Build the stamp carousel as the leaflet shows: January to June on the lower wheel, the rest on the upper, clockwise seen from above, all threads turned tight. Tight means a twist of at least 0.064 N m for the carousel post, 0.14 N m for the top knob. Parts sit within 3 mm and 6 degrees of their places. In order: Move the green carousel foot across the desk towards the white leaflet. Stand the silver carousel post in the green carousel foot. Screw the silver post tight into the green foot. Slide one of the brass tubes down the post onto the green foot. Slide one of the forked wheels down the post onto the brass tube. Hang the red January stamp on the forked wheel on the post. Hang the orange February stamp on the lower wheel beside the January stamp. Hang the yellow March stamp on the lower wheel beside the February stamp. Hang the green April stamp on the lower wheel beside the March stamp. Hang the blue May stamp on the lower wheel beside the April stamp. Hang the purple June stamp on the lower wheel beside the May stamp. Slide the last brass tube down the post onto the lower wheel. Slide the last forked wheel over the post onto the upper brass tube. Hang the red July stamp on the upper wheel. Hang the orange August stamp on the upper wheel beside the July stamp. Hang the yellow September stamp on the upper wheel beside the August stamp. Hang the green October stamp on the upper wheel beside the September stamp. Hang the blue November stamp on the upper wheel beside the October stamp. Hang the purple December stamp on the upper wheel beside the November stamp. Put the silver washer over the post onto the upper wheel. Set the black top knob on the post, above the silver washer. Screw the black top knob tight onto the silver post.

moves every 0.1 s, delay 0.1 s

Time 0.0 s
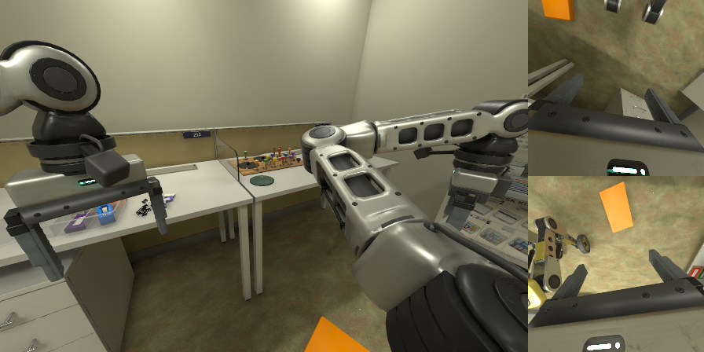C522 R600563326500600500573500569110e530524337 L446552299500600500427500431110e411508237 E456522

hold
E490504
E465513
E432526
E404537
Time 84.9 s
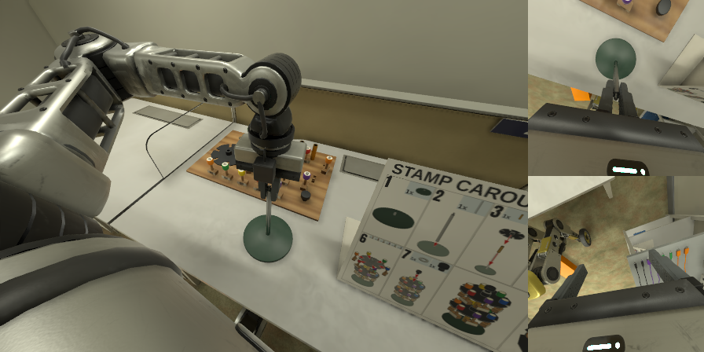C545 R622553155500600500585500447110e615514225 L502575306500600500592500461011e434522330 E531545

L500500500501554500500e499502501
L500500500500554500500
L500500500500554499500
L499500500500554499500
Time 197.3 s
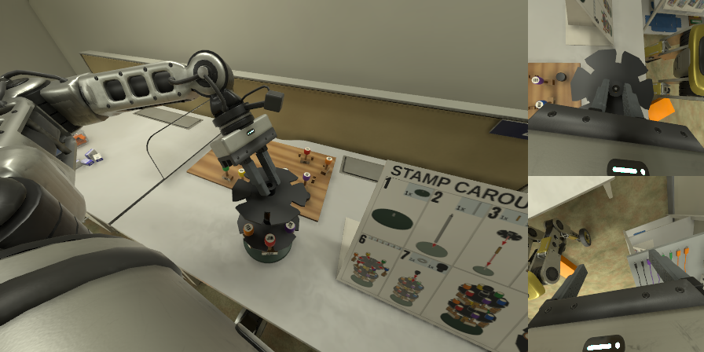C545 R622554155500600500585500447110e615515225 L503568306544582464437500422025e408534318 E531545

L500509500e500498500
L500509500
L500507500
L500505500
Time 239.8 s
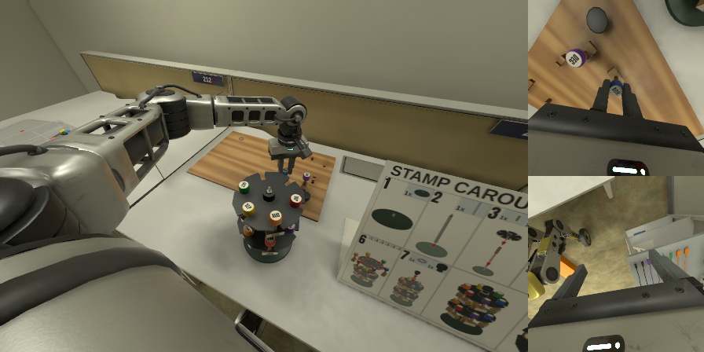C545 R622554155500600500585500447110e615515225 L518607357500600500402500481022e451542333 E531545

L499480500500499500500
L497473497500496500500
L494471493500493500500
L488473487500488500500
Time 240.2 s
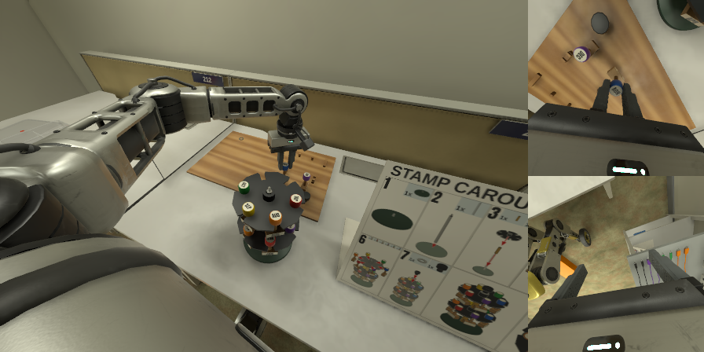C545 R622554155500600500585500447110e615515225 L517598356500600500403500477022e449539333 E531545

L482475481500484500500
L478475476500482500500
L477473474499481500500
L476473473499481501500
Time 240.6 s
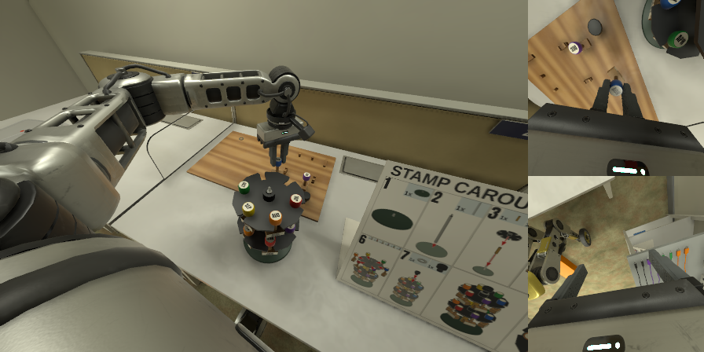C545 R622554155500600500585500447110e615515225 L509587347501600501411501455022e440534332 E531545

L476473474499481501500e476487493
L478475476499481500500e476487492
L482479478499482500500
L489486478499485501500
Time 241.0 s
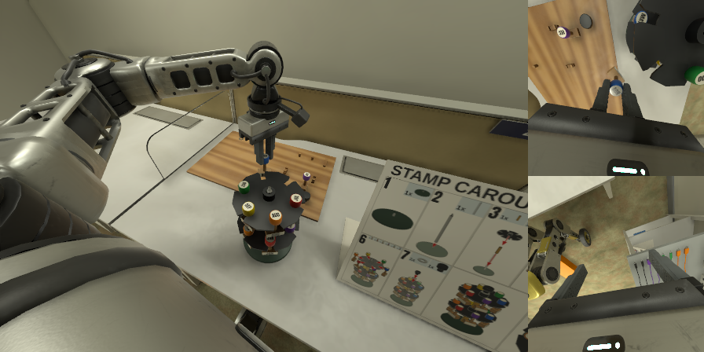C544 R622554155500600500585500447110e615515225 L499575337501600501427501432022e429529329 E531545

L496492478500489500500
L500497483500494500500
L502499488
hold
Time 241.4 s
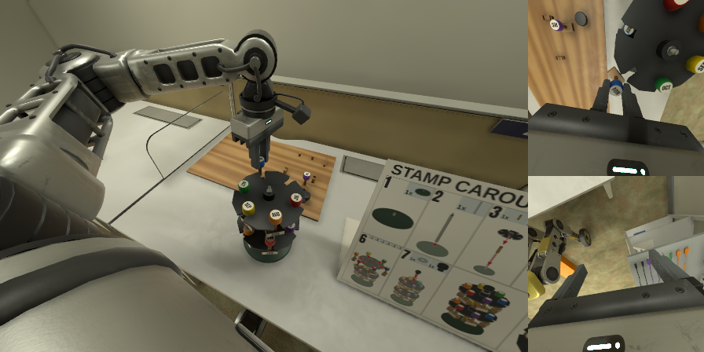C544 R622554155500600500585500447110e615515225 L498572329500600501437501422022e426527328 E531545

hold
L500500500
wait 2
L500500498
L501501495
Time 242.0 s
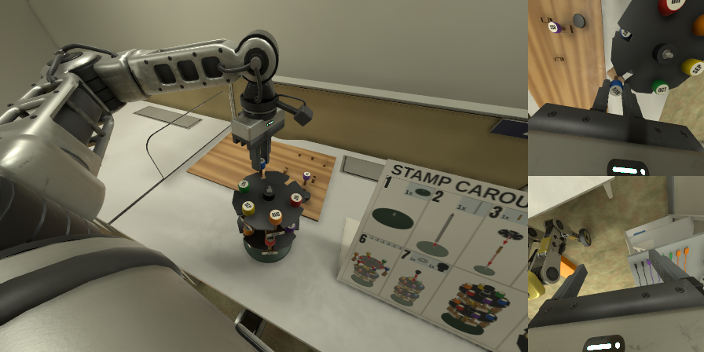C545 R622554155500600500585500447110e615515225 L498572327500600500437500422022e426527328 E531545

L503501490
L504501486
L503500485
L503500487499499500500
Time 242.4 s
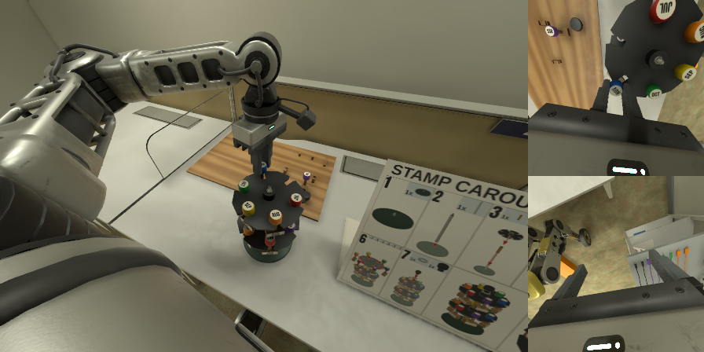C545 R622554155500600500585500447110e615515225 L499572324500600500437500422022e427527328 E531545

L503500492499497500500
L503500497500495500500
L503500499500490500500
L504500500500486500500
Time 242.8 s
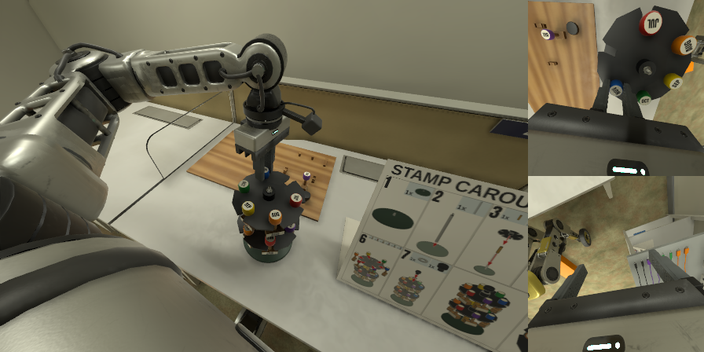C545 R622554155500600500585500447110e615515225 L500572320500600500440500420022e429527329 E531545

L506500501500483500500
L506500501500482500500
L506500500500481500500
L506500500500481500500
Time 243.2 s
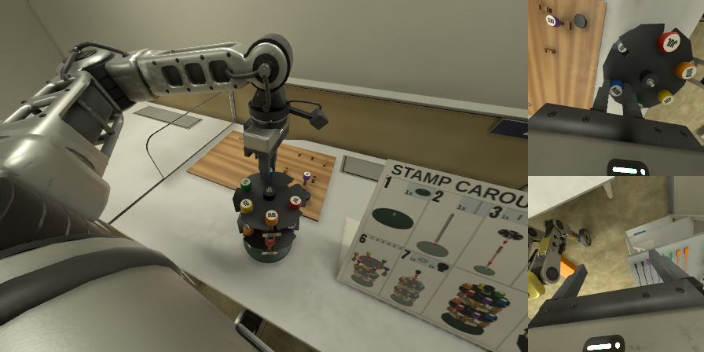C545 R622554155500600500585500447110e615515225 L502572320500600500461500408022e431527330 E531545

L506500500500481500500
L506500500500481500500
L506500499500481500500
L506500499500481500500
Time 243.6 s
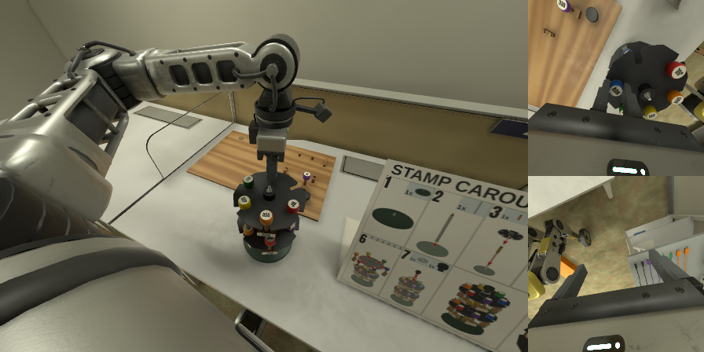C545 R622554155500600500585500447110e615515225 L505572320500600500489500401022e434526330 E531545

L506500498500481500500e507494501
L506500498500481500500
L506500498500482500500
L505500498500481500500
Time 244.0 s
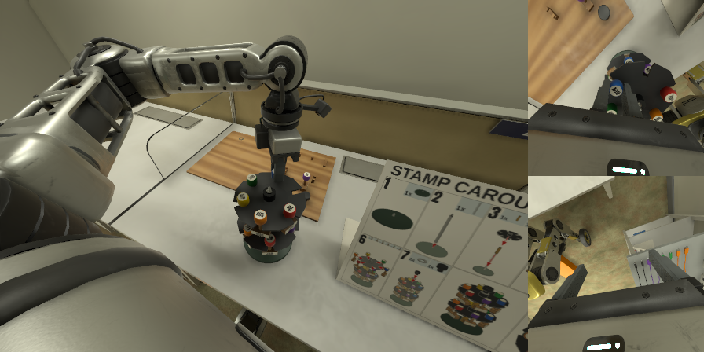C544 R622554155500600500585500447110e615515225 L507573319500600500518500402022e437525331 E531545

L505500498500481500500
L505500497500481500500
L505500497500481500500
L505500497500481500500
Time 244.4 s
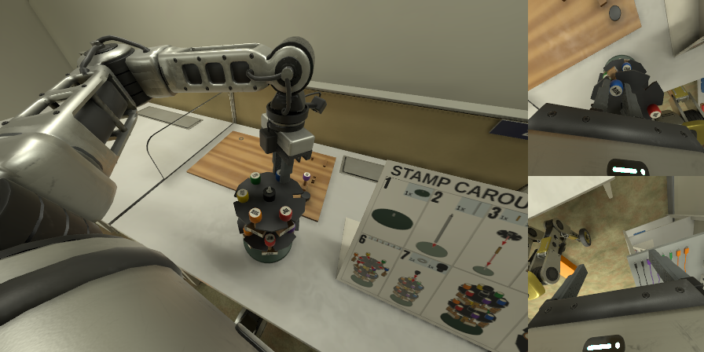C545 R622554155500600500585500447110e615515225 L510573318500600500545500411022e439525331 E531545

L505500496500481500500
L505500496500481500500
L505500496500481500500
L504499496500481500500
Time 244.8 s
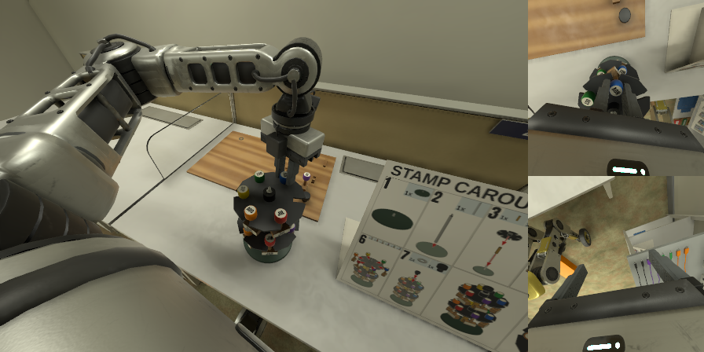C545 R622554155500600500585500447110e615515225 L512573317500600500569500427022e442524332 E531545

L504499496500481500500
L504500495500482500500
L504500495500483500500
L503500496500484500500
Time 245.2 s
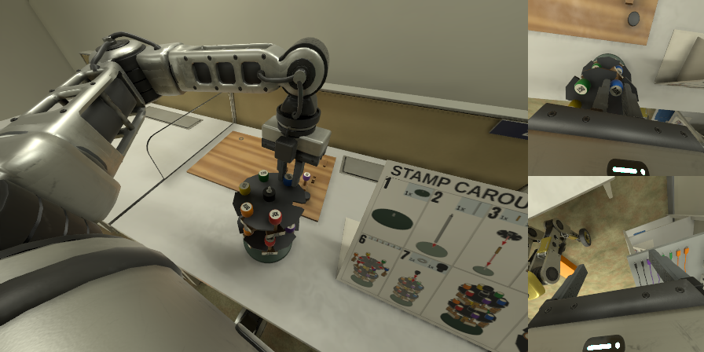C545 R622554155500600500585500447110e615515225 L513573315500600500586500449022e444524332 E531545

L502500497500487500500
L501501498500492500500
L500502500500496500500
L499503501
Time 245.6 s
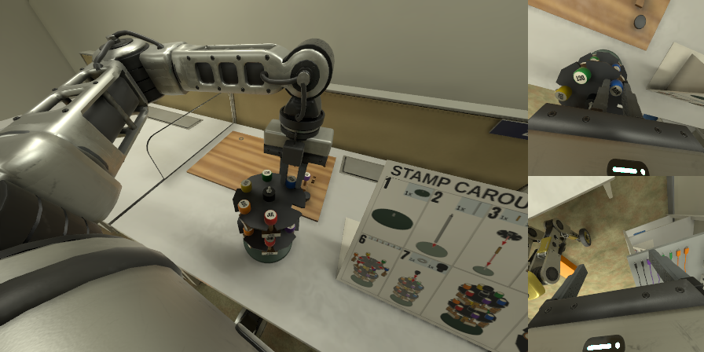C545 R622554155500600500585500447110e615515225 L514573313500600500594500467022e445523332 E531545

hold
L500501500500500500518
L500500500e498497500
Le498497500
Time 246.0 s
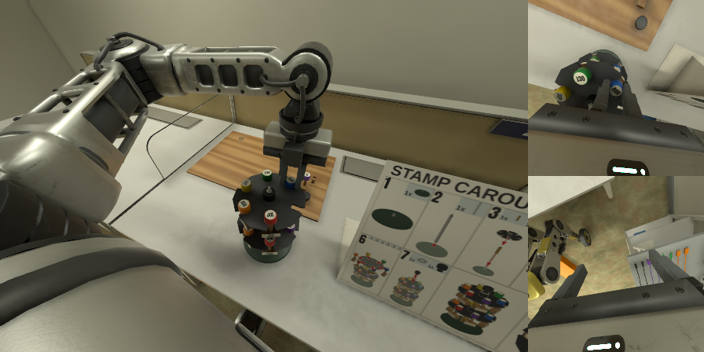C545 R622554155500600500585500447110e615515225 L514574314500600500595500468024e445524332 E531545

hold
hold
hold
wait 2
L500491500
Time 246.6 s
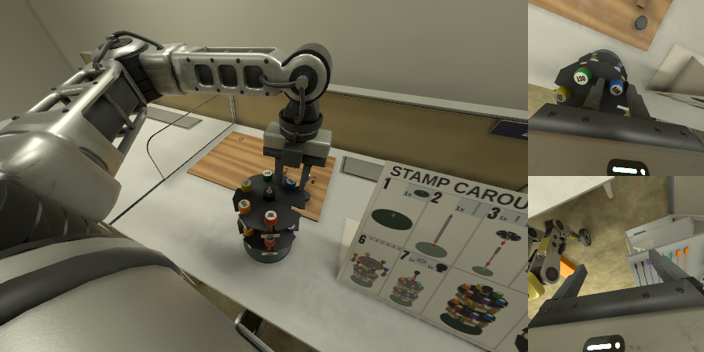C545 R622555155500600500585500447110e615515225 L514574314500600500595500468040e445523332 E531545

L500483501
L502480504499498500500
L505484509498495501500
L510499518497493501500
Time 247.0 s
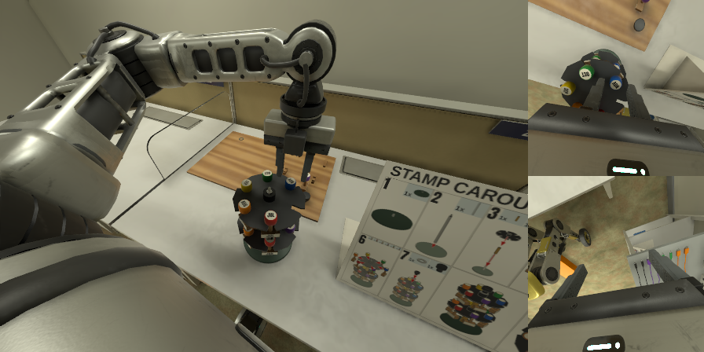C544 R622555155500600500585500447110e615515225 L515567315500600499595500470040e445521332 E531545

L514516527496491501500
L517526534495489501500
L518528537494488501500
L519528538494488500500
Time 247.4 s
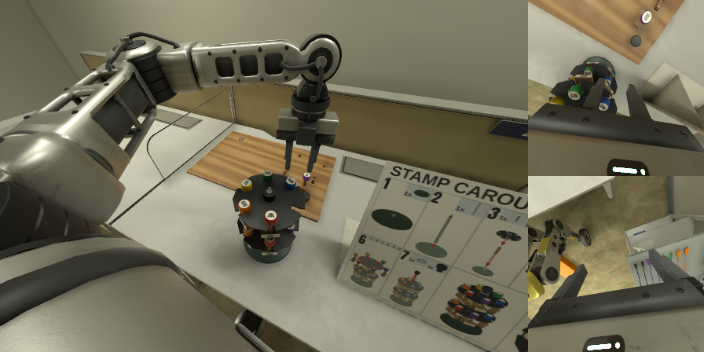C545 R622555155500600500585500447110e615515225 L521574327499600492599500484040e449524333 E531545

L520528538495488500503
L520529538495488500500
L520529537495488500500
L517526533495488499500
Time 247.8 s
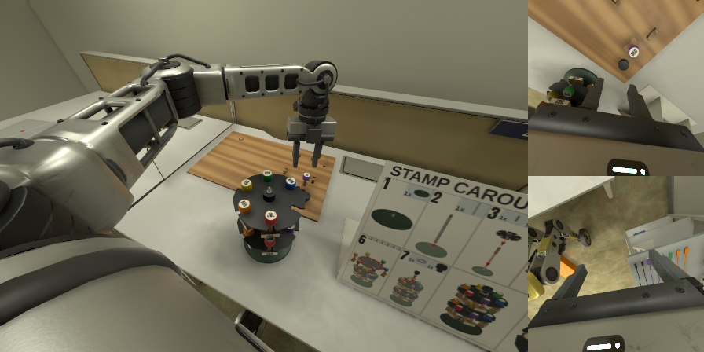C544 R622555155500600500585500447110e615515225 L530586343500598482600500502043e459531333 E531545

L514523526496489499500
L510521516497491499500
L507521506498494499500
L503517500499497499500
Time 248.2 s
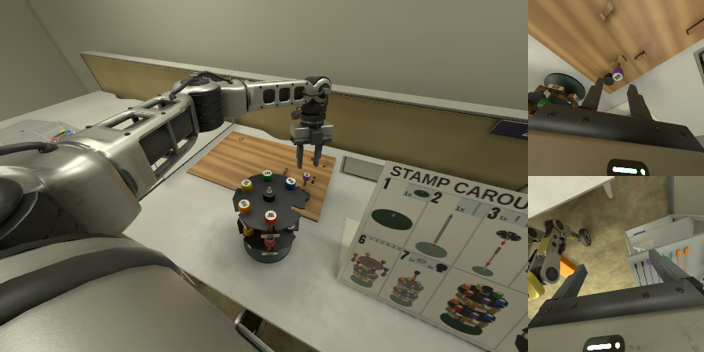C545 R622555155500600500585500447110e615515225 L535596353504597476599500517043e469537331 E531545

L501510499
L500505500
hold
hold
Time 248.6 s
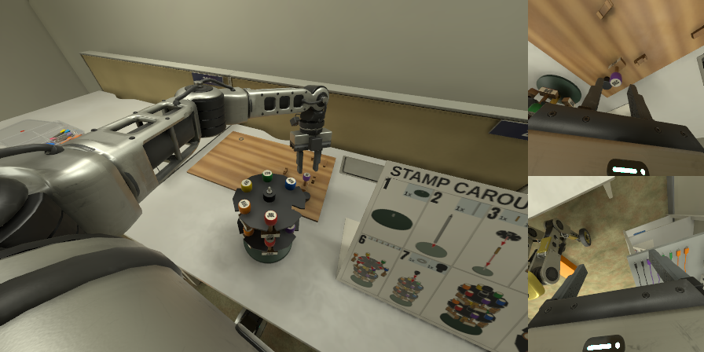C545 R622555155500600500585500447110e615515225 L535600352505597476598500519043e470540331 E531545

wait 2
L500503499500499500500
L500507498
L500512498
L501515497
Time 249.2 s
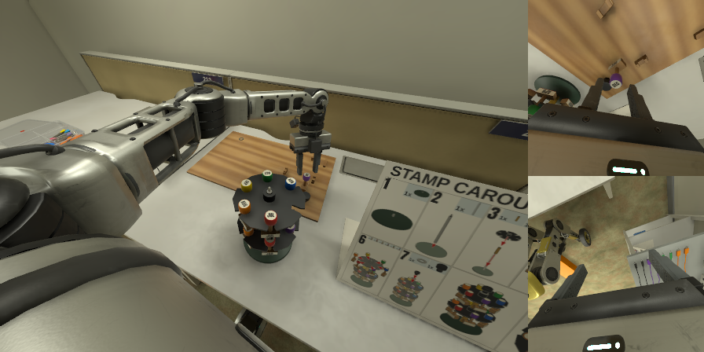C545 R622555155500600500585500447110e615515225 L536603352505597476598500519043e470541331 E531545

L500512497
L500506499
hold
L500501500
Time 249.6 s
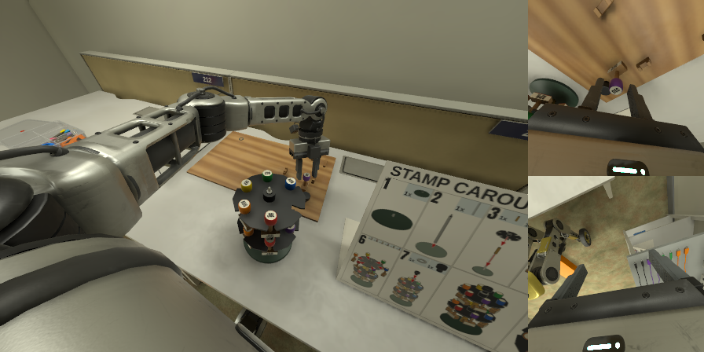C545 R622555155500600500585500447110e615515225 L536606351505597476598500519043e470543331 E531545

L500500500500500500460
L500500500500500500460
L500500500500500500469
hold
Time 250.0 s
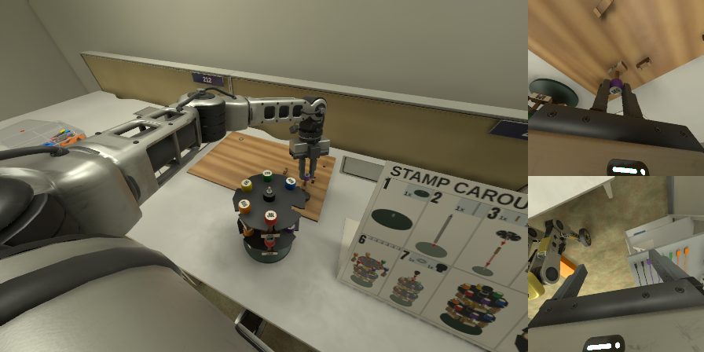C545 R622555155500600500585500447110e615515225 L536606351505597476598500519023e470543331 E531545

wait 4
L500491500
L500481499
L500474495
L499472488
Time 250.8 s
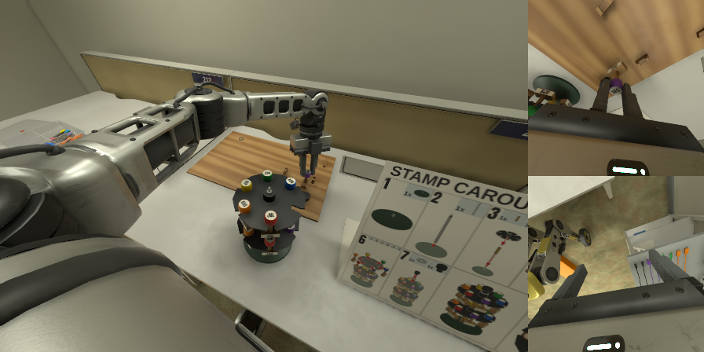C545 R622555155500600500585500447110e615515225 L536601351505597476598499519023e469541331 E531545

L499475477
L498480467e483487503
L498481459
L497479454
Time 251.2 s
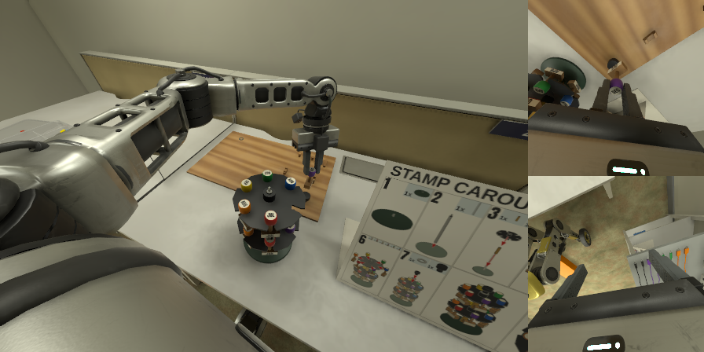C545 R622555155500600500585500447110e615515225 L535591340505597476598499519023e464535332 E531545

L497478453
L498478453
L498478452
L498478453
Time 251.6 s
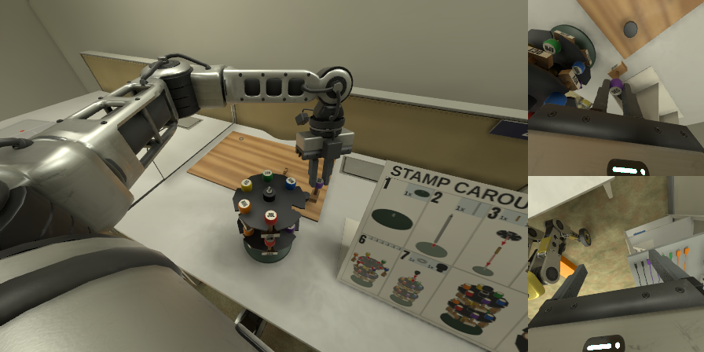C545 R622554155500600500585500447110e615515225 L534581319505597476598499519023e459531333 E531545

L496480456
L494482460
L488487468
L484492477
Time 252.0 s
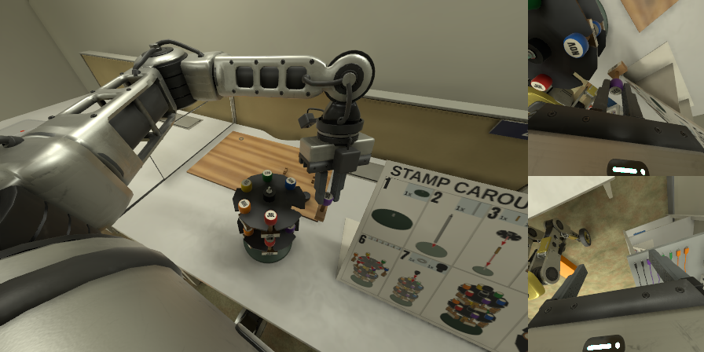C545 R622555155500600500585500447110e615515225 L531573301505597476598499519023e459526333 E531545

L481496486
L482499492
L487500496
L493500498
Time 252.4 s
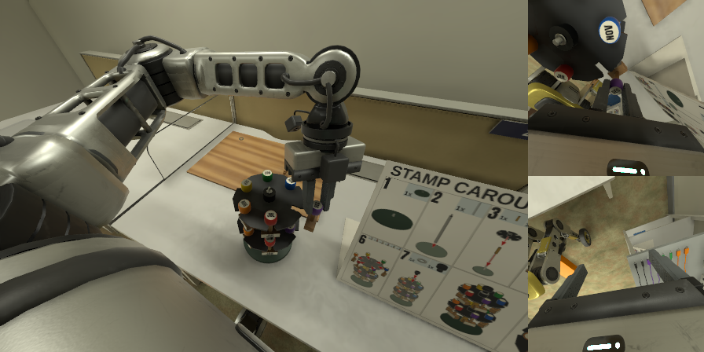C545 R622554155500600500585500447110e615515225 L523572295506597476598499520023e453525333 E531545

L497500499
L499500500
hold
hold
hold
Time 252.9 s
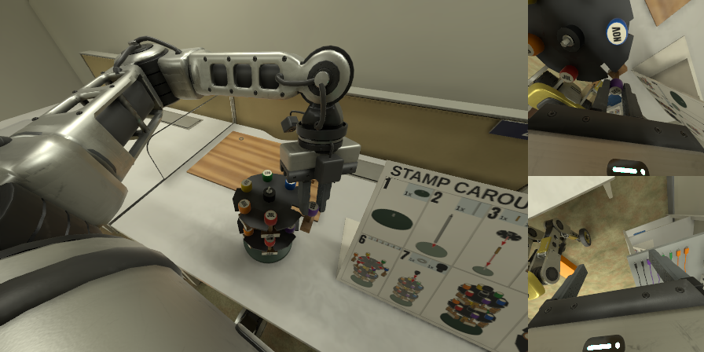C545 R622554155500600500585500447110e615515225 L522572295505597476598500519023e452525333 E531545

L498500501
L496501502
L492501505
L489501507
L487501507
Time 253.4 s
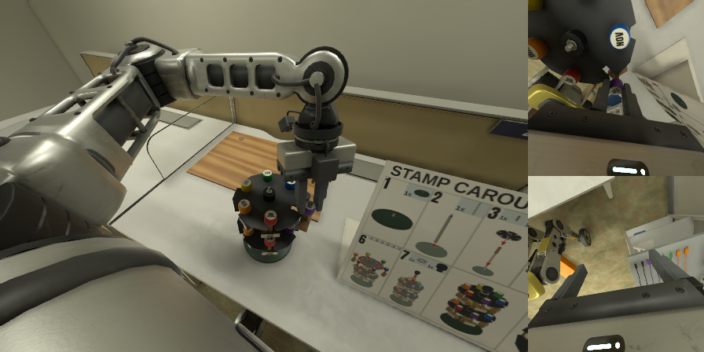C545 R622555155500600500585500447110e615515225 L520572296505597476598499519023e449525333 E531545

L487502506
L491501505
L495501504500501501500
hold
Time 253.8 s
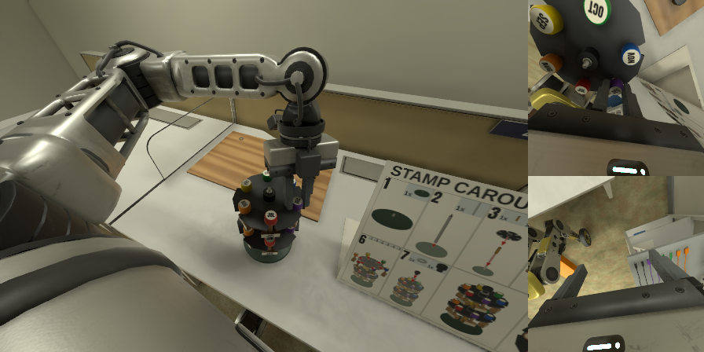C545 R622554155500600500585500447110e615515225 L515573299505597476598499519023e444526332 E531545

L499501501500501500500
L500502500
L500503500
hold
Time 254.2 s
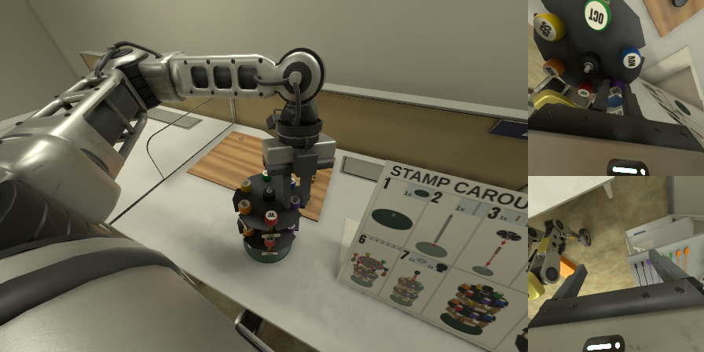C545 R622554155500600500585500447110e615515225 L515573300505597476598500518023e443527332 E531545

L500500500500500500518
L500500500
hold
hold
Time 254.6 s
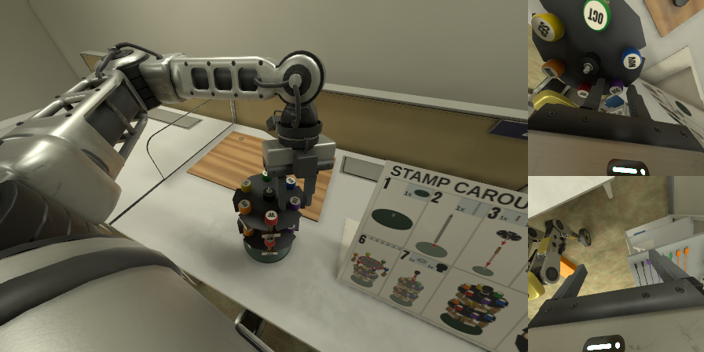C545 R622554155500600500585500447110e615515225 L515574300505597476598500518041e443527332 E531545

hold
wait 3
L500493501
L500484503
L499472506502501500500
